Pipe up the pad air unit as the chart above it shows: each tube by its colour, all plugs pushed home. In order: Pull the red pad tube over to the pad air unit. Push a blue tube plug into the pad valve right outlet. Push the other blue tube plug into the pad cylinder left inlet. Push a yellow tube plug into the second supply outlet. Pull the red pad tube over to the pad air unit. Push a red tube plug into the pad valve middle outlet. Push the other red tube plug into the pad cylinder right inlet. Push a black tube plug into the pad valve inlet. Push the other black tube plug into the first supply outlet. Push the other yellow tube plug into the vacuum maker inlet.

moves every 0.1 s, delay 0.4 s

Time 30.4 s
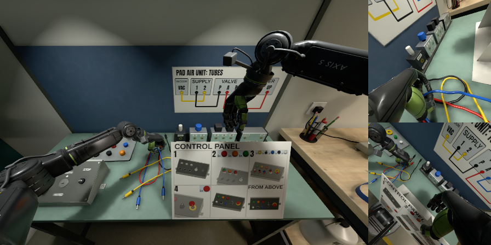C538 R540563330499587450476548584045t515517624i521577625m504577625r487577622l473580609e603523283 L467631358515598486431500427000t518465606i520449608m506455563r490457556l478458551e393579290 E500537

L496453486500486500500
L496454488499486500500
L495453489499484500500
L494453490499483500500
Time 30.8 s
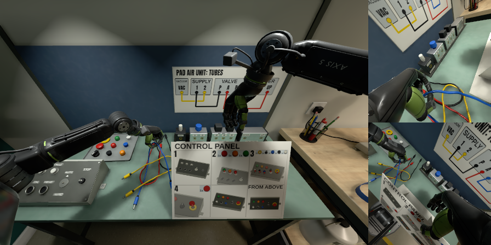C538 R540563330499587451476548584045t515517624i521577625m504577625r487577622l473580609e604523283 L466612353517598490448500415000t518465606i520449608m506455563r490457556l478458551e387570287 E500537

Re499499501 L494453492500483500500e502475503
L495453492500483500500
L494453492499482500500
L494453492499482500500
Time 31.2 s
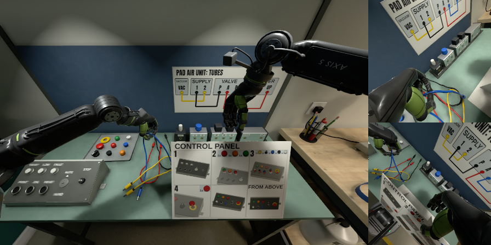C538 R540563330499587450476548584045t515517624i521577625m504577625r487577622l473580609e604523283 L464592348519598494468500405000t518465606i520450608m506455563r490457556l478458551e385562285 E500537

L494453492500483501500
L494454492500483501500
L495455492500484500500e513472505
L495459493499485500500e513471503
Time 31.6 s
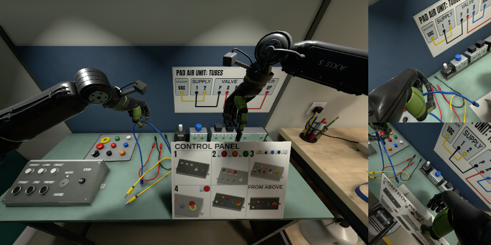C537 R540563330499587450476548584045t515517624i521577625m504577625r487577622l473580609e604523283 L462572345521598499495500400000t518465606i520450608m506455563r490457556l478458551e386551287 E500537

L496468495499488500500e509474499
L498479496500493500500t501492496e506478496
L498490497500496501500
hold
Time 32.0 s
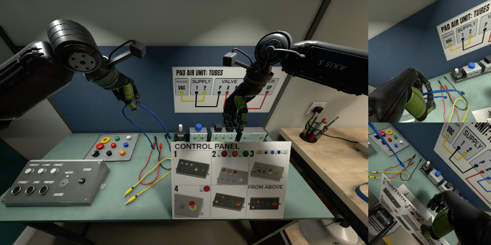C538 R540563330499587450476548584045t515517624i521577625m504577625r487577622l473580609e603523283 L459552342520598505521500402000t518465606i520450608m506455563r490457556l478458551e391540289 E500537

hold
hold
hold
hold
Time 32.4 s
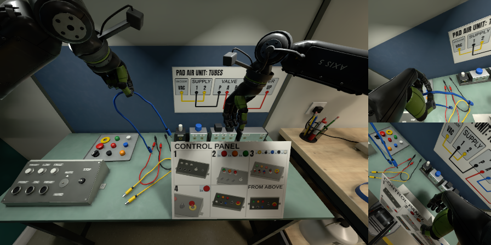C537 R540563330499587451476548584045t515517624i521577625m504577625r487577622l473580609e603523283 L457543341519598506533500406000t518465606i520450608m506455563r490457556l478458551e393531288 E500537

hold
hold
hold
hold
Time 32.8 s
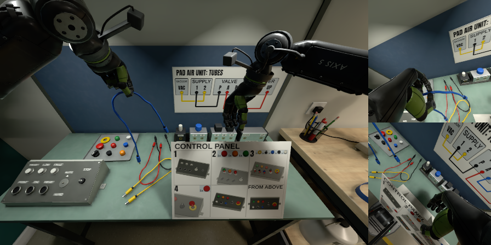C538 R540563330499587450476548584045t515517624i521577625m504577625r487577622l473580609e603523283 L457543341519598506534500406000t518465606i520450608m506455563r490457556l478458551e393531288 E500537

hold
hold
hold
hold
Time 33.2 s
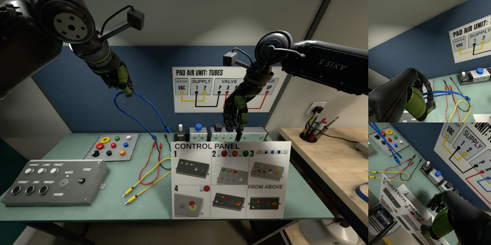C538 R540563330499587451476548584045t515517624i521577625m504577625r487577622l473580609e603523283 L457543341519598506534500406000t518465606i520450608m506455563r490457556l478458551e393531288 E500537

hold
hold
hold
hold
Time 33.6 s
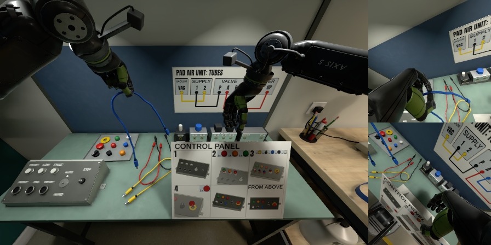C538 R540563330499587451476548584045t515517624i521577625m504577625r487577622l473580609e603523283 L457543341519598506534500406000t518465606i520450608m506455563r490457556l478458551e393531288 E500537

hold
hold
hold
hold
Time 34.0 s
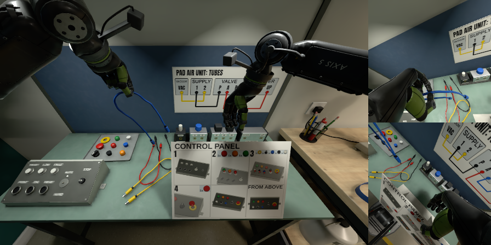C538 R540563330499587451476548584045t515517624i521577625m504577625r487577622l473580609e603523283 L457543341519598506534500406000t518465606i520450608m506455563r490457556l478458551e393531288 E500537

hold
hold
hold
hold
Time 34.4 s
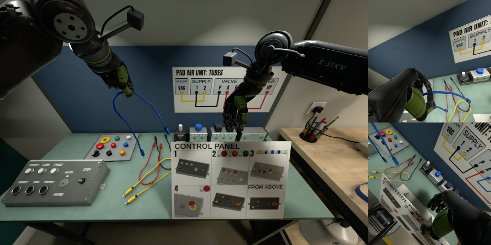C538 R540563330499587451476548584045t515517624i521577625m504577625r487577622l473580609e603523283 L457543341519598506534500406000t518465606i520450608m506455563r490457556l478458551e393531288 E500537

hold
hold
hold
hold
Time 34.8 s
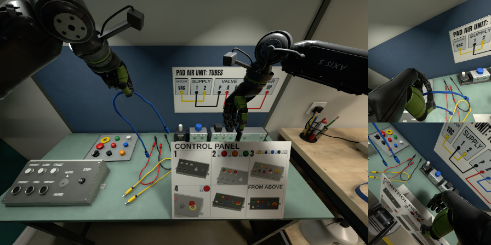C538 R540563330499587451476548584045t515517624i521577625m504577625r487577622l473580609e603523283 L457543341519598506534500406000t518465606i520450608m506455563r490457556l478458551e393531288 E500537

hold
hold
hold
hold
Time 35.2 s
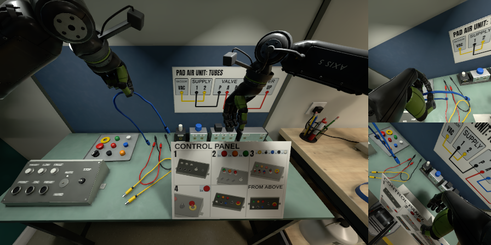C538 R540563330499587451476548584045t515517624i521577625m504577625r487577622l473580609e603523283 L457543341519598506534500406000t518465606i520450608m506455563r490457556l478458551e393531288 E500537

hold
hold
hold
hold
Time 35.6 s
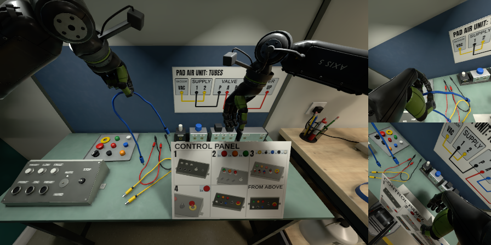C538 R540563330499587451476548584045t515517624i521577625m504577625r487577622l473580609e603523283 L457543341519598506534500406000t518465606i520450608m506455563r490457556l478458551e393531288 E500537

hold
hold
hold
hold
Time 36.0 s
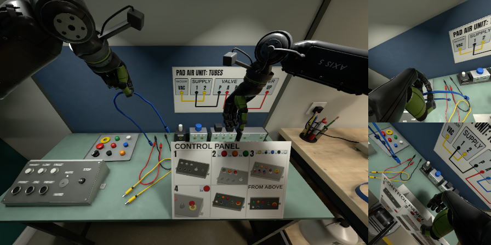C538 R540563330499587451476548584045t515517624i521577625m504577625r487577622l473580609e603523283 L457543341519598506534500406000t518465606i520450608m506455563r490457556l478458551e393531288 E500537

hold
hold
hold
hold
